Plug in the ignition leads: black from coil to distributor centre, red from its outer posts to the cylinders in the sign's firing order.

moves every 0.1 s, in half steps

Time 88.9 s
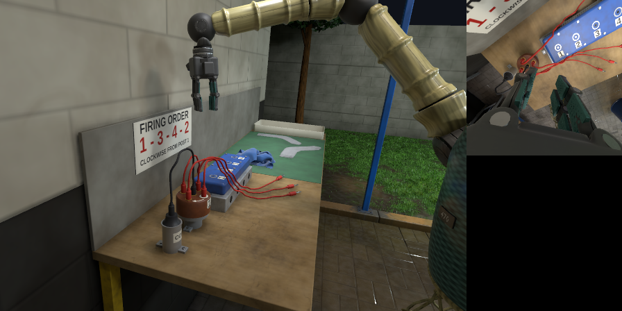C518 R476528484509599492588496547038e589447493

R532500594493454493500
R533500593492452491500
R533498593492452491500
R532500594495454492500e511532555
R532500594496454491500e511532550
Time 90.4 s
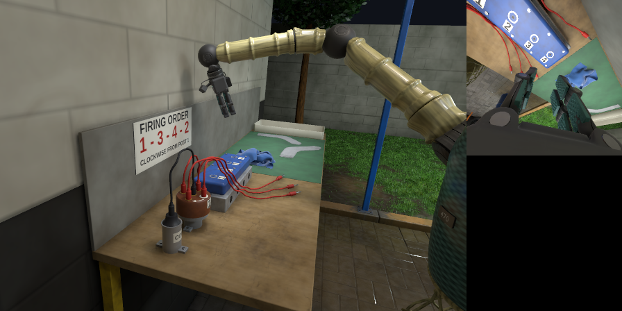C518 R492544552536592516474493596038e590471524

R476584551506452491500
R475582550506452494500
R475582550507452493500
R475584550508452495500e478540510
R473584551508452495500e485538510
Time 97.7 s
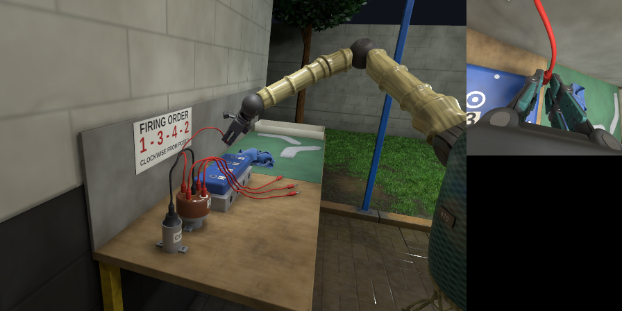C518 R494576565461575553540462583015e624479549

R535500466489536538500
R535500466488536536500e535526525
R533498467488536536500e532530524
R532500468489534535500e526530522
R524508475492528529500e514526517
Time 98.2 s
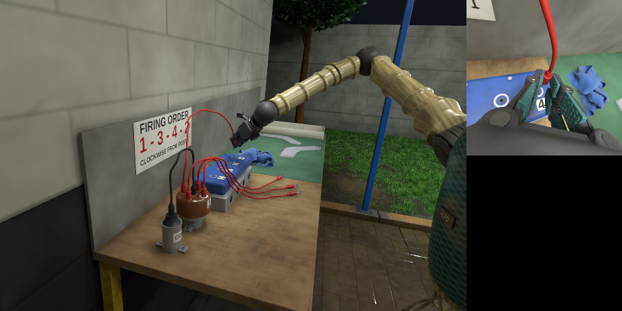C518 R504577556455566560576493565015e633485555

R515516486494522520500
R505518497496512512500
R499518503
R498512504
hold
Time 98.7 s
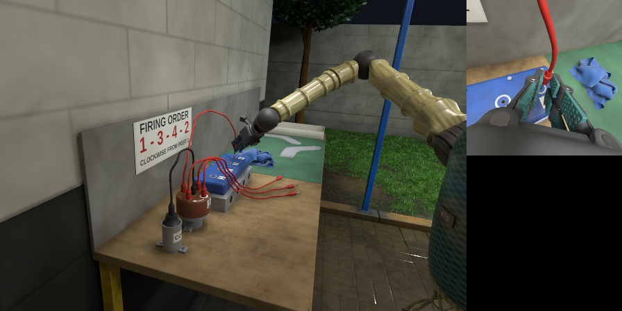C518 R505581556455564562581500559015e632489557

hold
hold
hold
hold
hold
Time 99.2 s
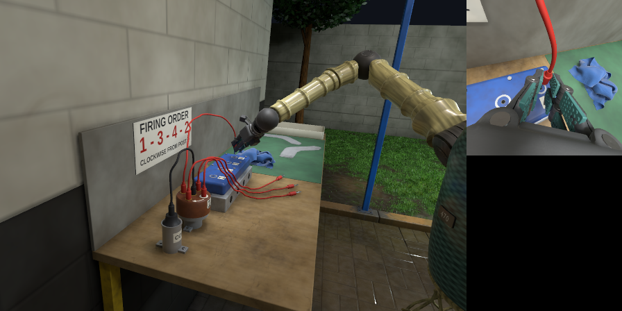C518 R505581556455564562581500559015e632489557

hold
R500502500
R500506500
R498512501
R498514501
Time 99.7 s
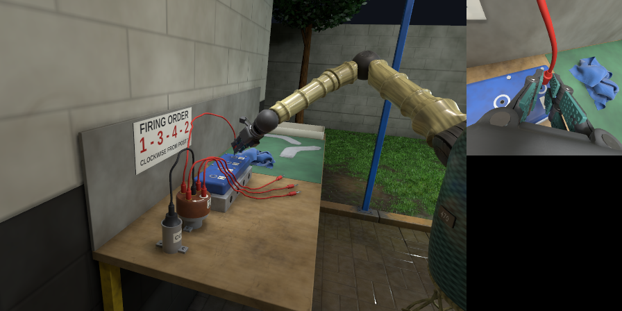C518 R505582556455564562581500559015e632490557

R500514500
R501512497
R501510497
R499508498
R500508500
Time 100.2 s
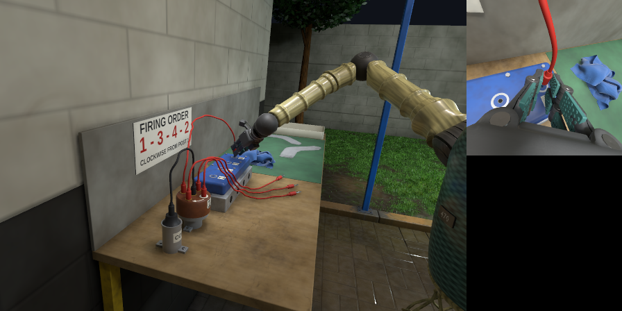C518 R505586556455564562581500559015e630491557

hold
R501502497
R501500497
hold
hold
R500498500492500495500
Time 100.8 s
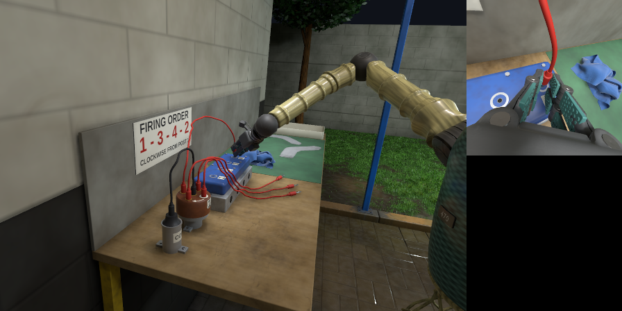C518 R505587556455564562581500559015e630491557

R500498500486500490500
R500498500479500485500
R502500499473502480500
R502500499469502477500e499498498
R502500499470500476500
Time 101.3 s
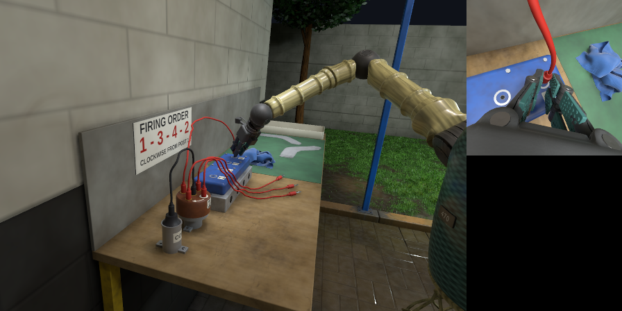C518 R505586557466581547581500559015e630489557

R500502500469500477500
R500502500469500477500
R500504500470500479500
R500506500473500480500
R499516498481500486500
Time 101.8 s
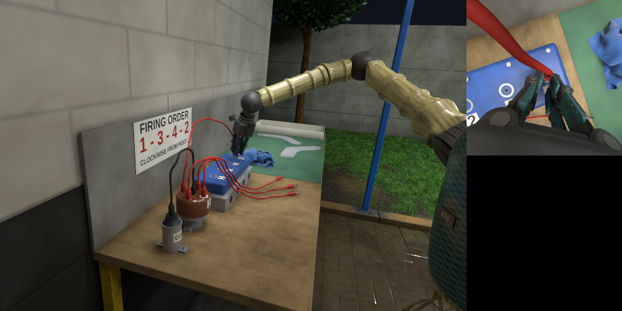C518 R505586557482596524581500559015e628491557

R501528497490500492500
R502540499495500496500e490522506
R500544500
R501544502
R502544499
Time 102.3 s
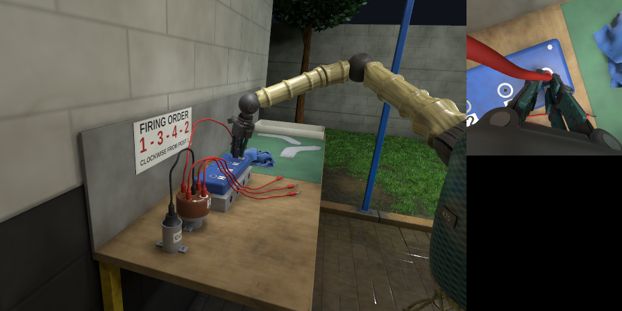C518 R505589557484596521581501559015e626492557

R500544500
hold
R500536500
R500526500
R500518500
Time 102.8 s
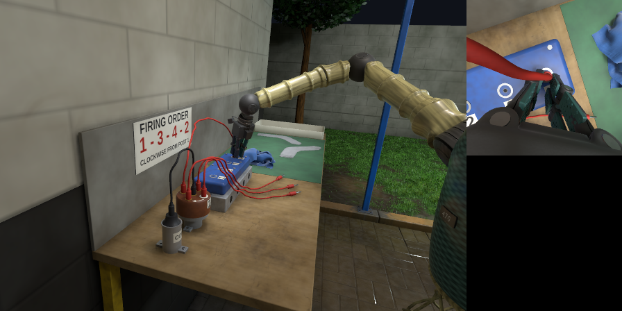C518 R505589557484596522581501559015e626492557

R499510498
R500504500
R500498500498498497510
R500498500499500498508
hold
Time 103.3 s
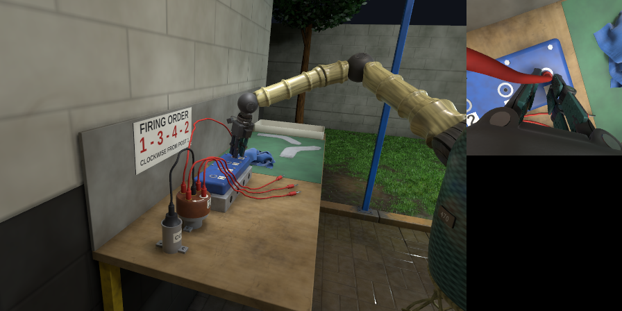C518 R504588557486597519581500559024e626492557

R501498497
hold
R505490492
R509478487e514500503
R516460478
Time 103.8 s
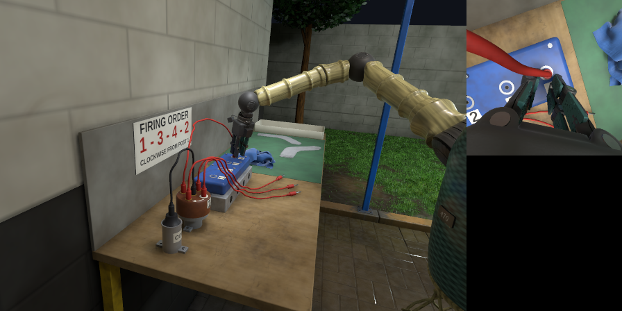C518 R505586556486597519581500559023e627492557

R523448469499498498500
R528444466498496497500
R533454467499492491508e525488503
R541474471496484483500
R547492477494476475512
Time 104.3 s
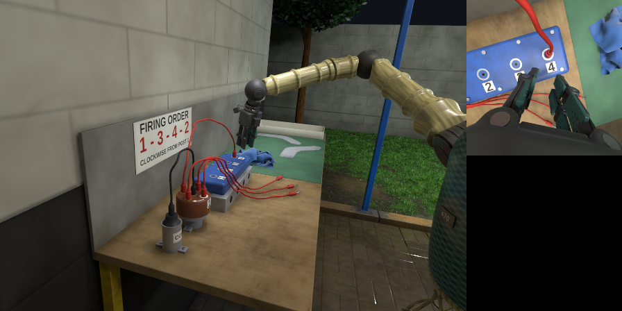C518 R514574548490598517577496564031e634488557

R551504479493472471500
R552508481494470468500e494502499
R553512483493468467500e492502498
R553518487493468467503e490504499
R551522491493468467500
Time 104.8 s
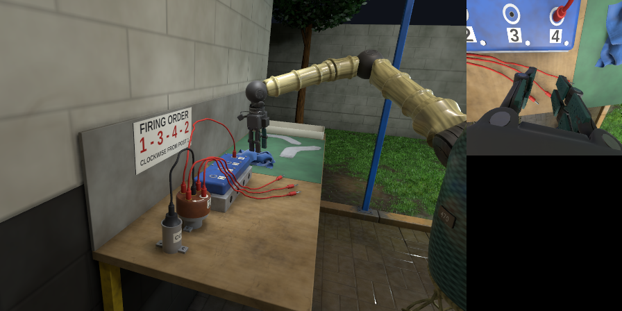C518 R528577543513598512553483583040e634489557

R551524491493468467500
R551522491494468468500
R553522490494468468500e483504496
R551522491494468468500e482506497
R551522491493470467500e478502495
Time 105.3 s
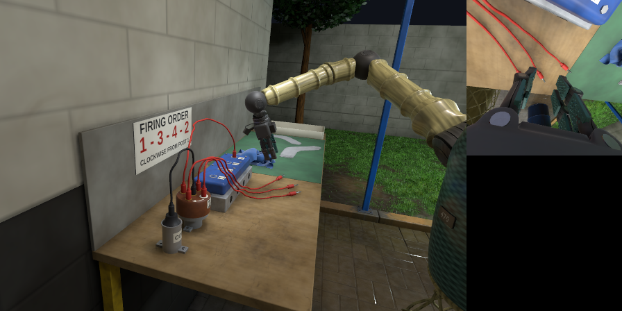C518 R541584541538592514520478596040e630489557

R550522492493470467500e477500494
R551522491494468468500e477502494
R550522492494468468500e477500494
R548524493494470468500e468484483
R539530498492470469500e456472472
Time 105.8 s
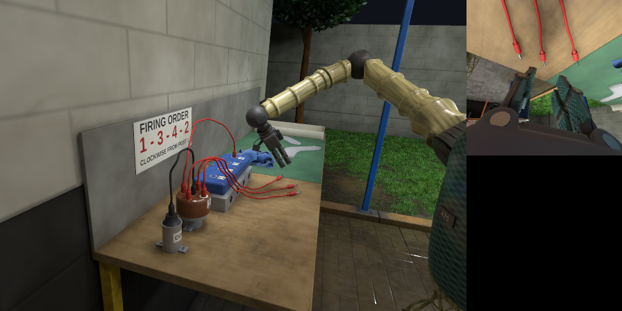C518 R555590539558579522485483597040e624488554

R535534503492468469500e450480470
R533538510494468468500e440480465
R530542514495470470500e437486465
R521542510494476475500
R514542507495482482500
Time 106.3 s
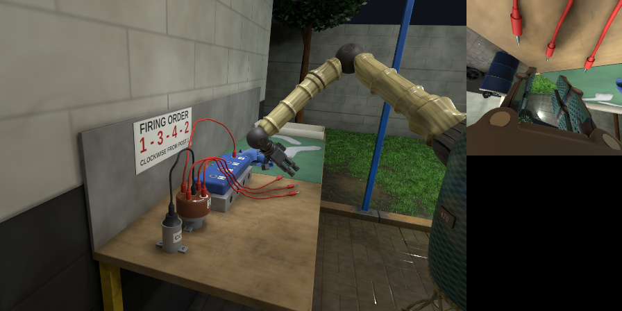C518 R563601542569563535456497590040e610485546

R509534506498488489500
R504526502
R501514497
hold
hold
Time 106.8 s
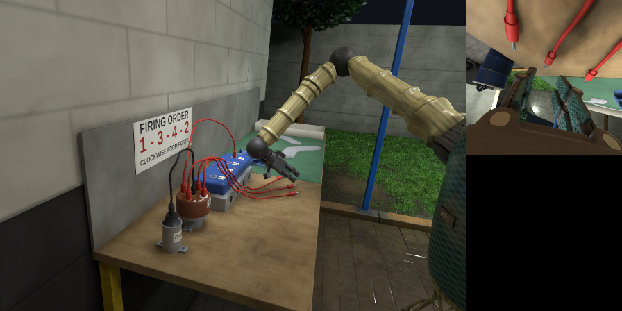C518 R564607543570560539451501587040e605487545

hold
R501508497501502502493e498510504
R500518496501502502488e494516506
R498530497
R498534497498502501500
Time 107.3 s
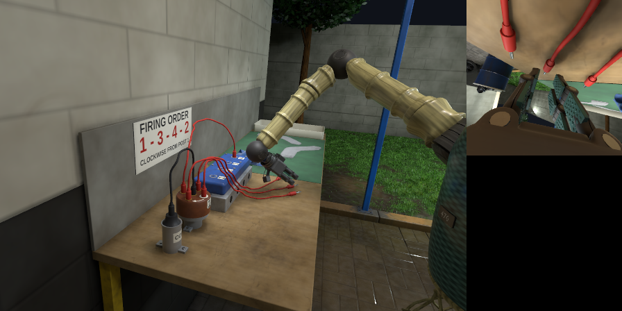C518 R564612542570560538452500588028e603490546

R499530498
R502520499
R502512499
R499508498
R499504498
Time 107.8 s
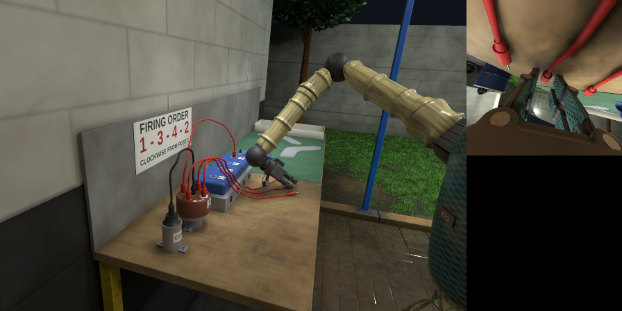C518 R564617542570561537453500588028e601493546

hold
R501498497500500500472
hold
hold
R500500500
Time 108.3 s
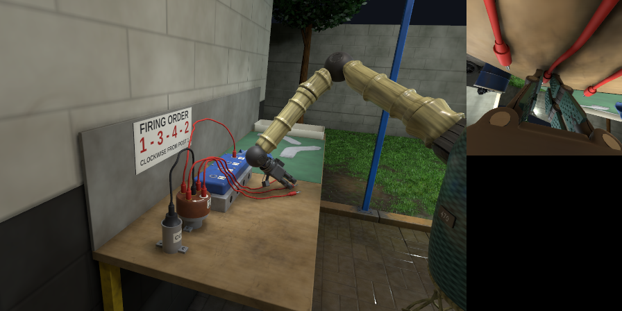C518 R564616542570561537453500588015e600493546

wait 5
R502502499
hold
hold
R500492500e508500505
R500480500e515494505
R491460494495498508500e530480507
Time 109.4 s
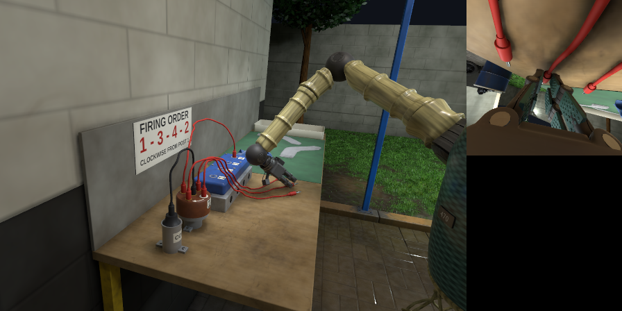C518 R563614542570561537453500588015e602492546

R477444486490496514500e547470510
R460430478482494524500e564470518
R447428473475494531500e576478525
R438428471471492536500e579486527
R436428470469490537500e578498528
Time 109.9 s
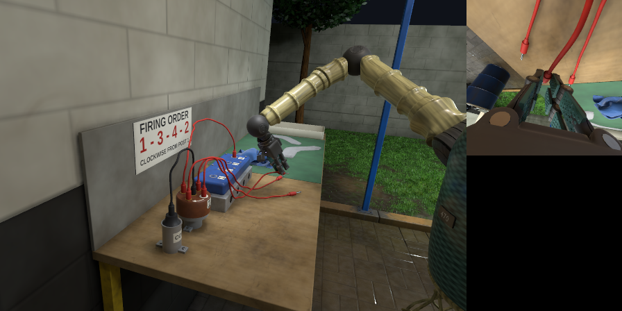C518 R550595536549584526446505584015e619486551

R436428467469490537500e573508529
R436428467469490537500e565514527
R433430467469490537500e557520525
R430438464467490538500
R421458463467492538500
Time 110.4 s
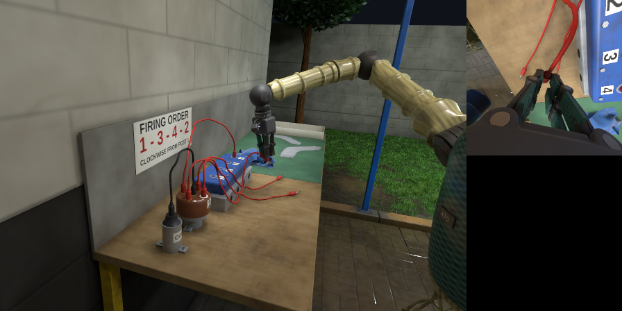C518 R532577527516599502436509577015e635489558

R414478458469492537500
R407492455468490539500
R406500453468490539500e491544515
R406502454468490539500e486548516
R405502452468492539500
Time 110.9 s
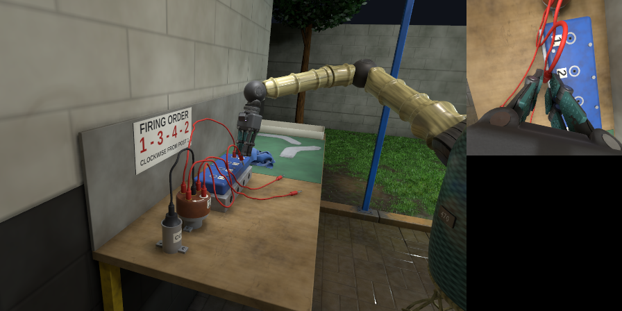C518 R508575515483595474427506568015e632498561

R406502454468492539500
R409504454467492538500
R424510459473492532500
R441518467482494524500
R465522475490498514500
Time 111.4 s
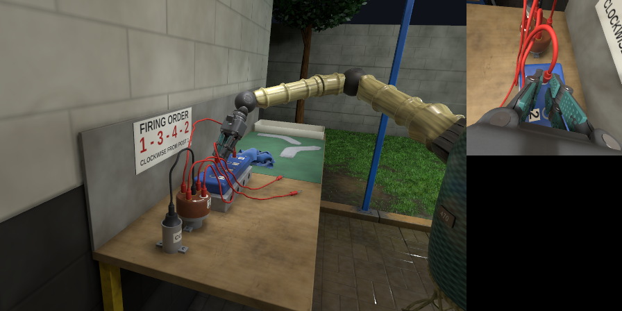C518 R487577505462580453422500562015e624507561

R482522483494500506500
R494514490
R498508494
hold
hold
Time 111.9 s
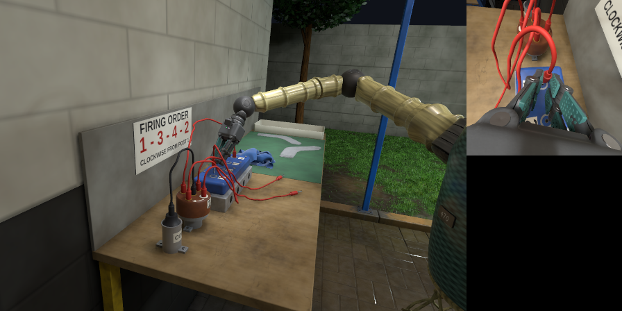C518 R486579504461578452422500563015e622508561

hold
R500500500
hold
hold
hold
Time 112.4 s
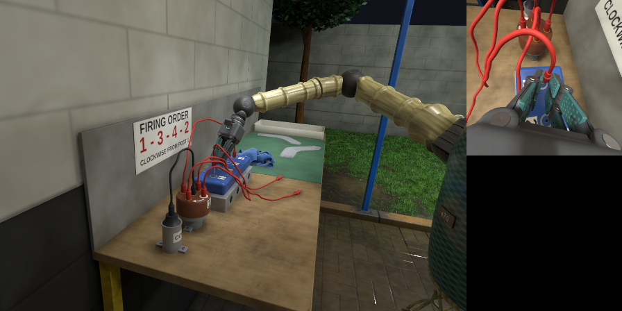C518 R486580504461578452422500562015e622508561

hold
hold
hold
hold
hold
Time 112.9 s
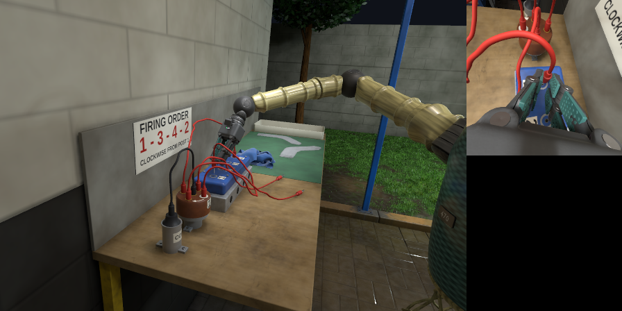C518 R486580504461578452422500562015e622508561

hold
hold
hold
hold
hold
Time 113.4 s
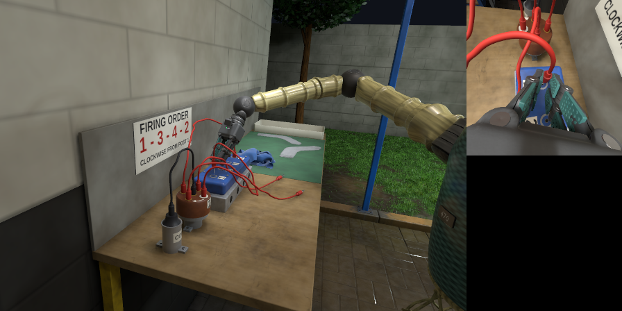C518 R486580504461578452422500562015e622508561

R499504498
R499508498498500501500
R499512498497500502500
R500514500
R500514500
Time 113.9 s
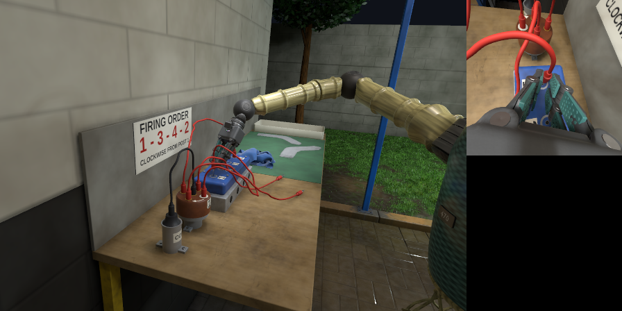C518 R486583504460577450422500562015e622510562

R499514498
R501510497
R501506497
hold
hold
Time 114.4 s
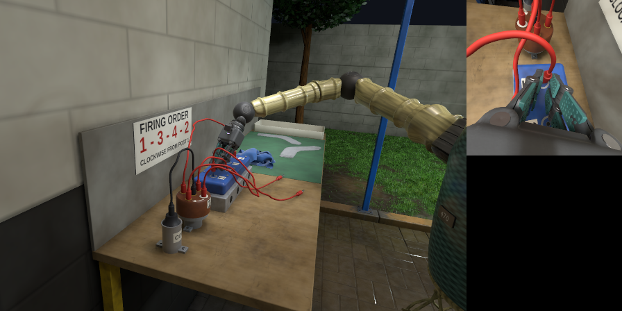C518 R486585504460577450422500563015e622511562

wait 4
R501498497
hold
hold
R500498496504500495500e493498497
R500500496511500491500e481484489
R501502497518500484500
R501500497523500480500
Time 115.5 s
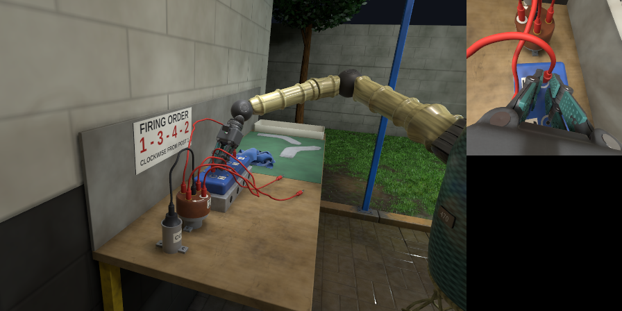C518 R485585504465583456422500562015e618507559

R501502497528500477500
R499506498528500477500
R500510500525500479500
R500518500523500480500
R500530500515500486500
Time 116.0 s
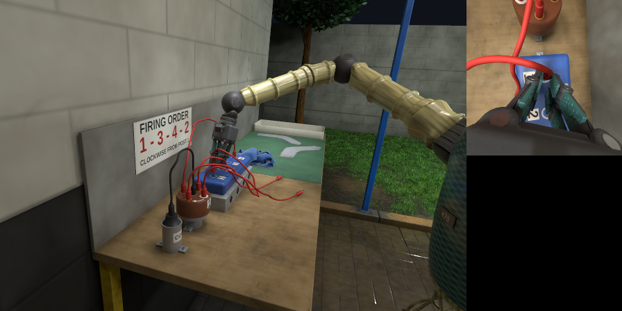C518 R485584503480595476422500562015e607493549

R500540500509500492500
R502548499
R501550497
R498554497
R498546497e481516496
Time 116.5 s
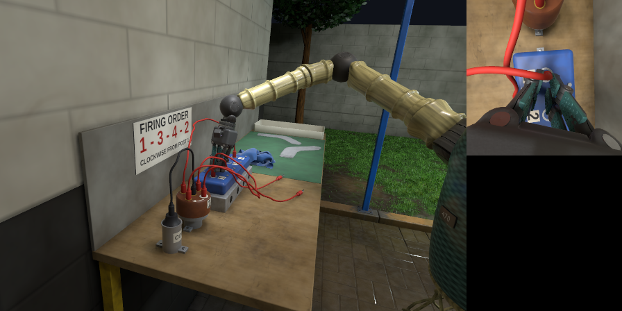C518 R485588503482596478422499563015e604493548

R500542496
hold
R498534497
R498524497
R498516497
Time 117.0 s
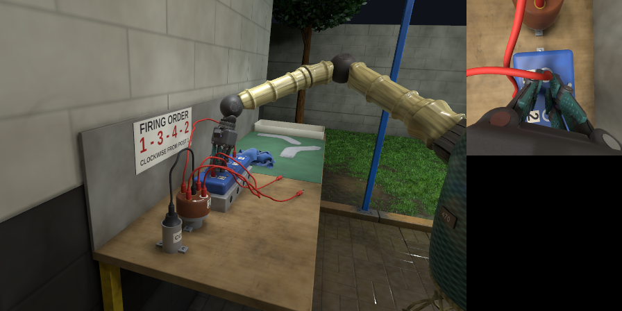C518 R485588503482596478422499563015e605494548

R499508498
R501502497
R500496496501500497510
R500496496501500497507
hold
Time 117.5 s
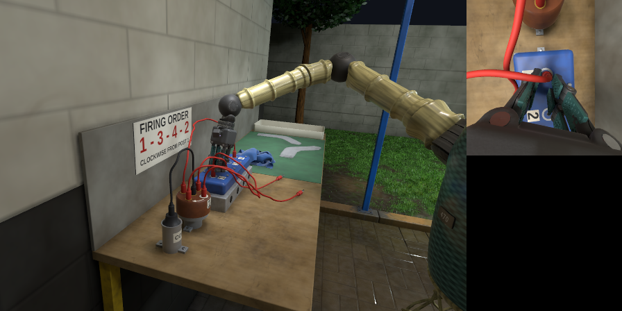C518 R485588503484596479422500562024e604492547

hold
R501500502
R503492505
R508480509
R516464518
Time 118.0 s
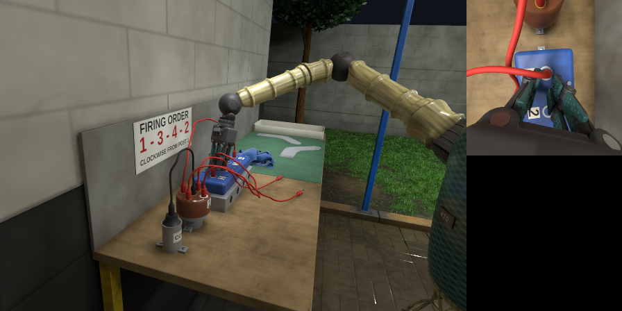C518 R486586504484597479422501562022e605492548

R525450527500500500503
R533448529503500498500e544490517
R543456527507500496510
R558476520514500489500
R575494516523500480504
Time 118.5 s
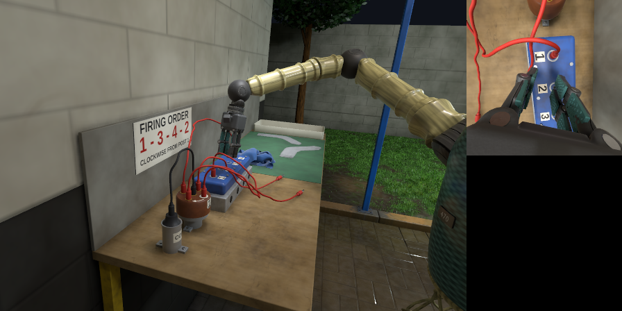C518 R496575512487598484422500563035e616488551

R586512519529500474500e516464488
R587522528532502472500e509468487
R586532542534502471500
R583534551534502471500
R582534554534500471500
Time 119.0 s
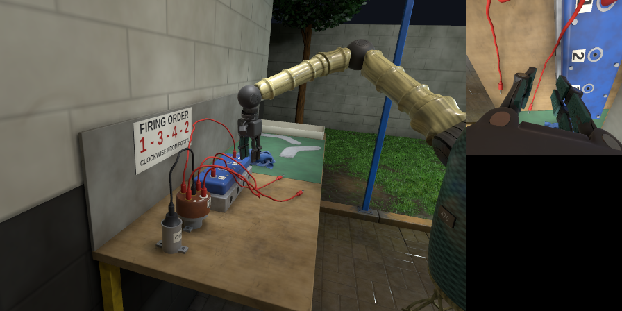C518 R519581521510599512423501564040e619479548

R582532554534500471500e491478482
R582532554534502471500e484482482
R579534556534502471500e477482479
R572534561535500470500e468486476
R565534568535500470500e459490474
